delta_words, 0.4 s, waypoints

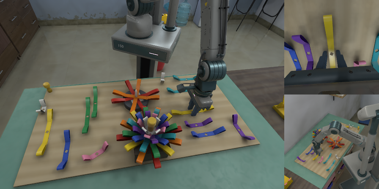R 242 525 393, 0 100 0, -18 0 98, 25. Base. Camera 545, 3 74 68, 100 -4 0

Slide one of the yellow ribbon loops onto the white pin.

R right 0 close 13 B500500500
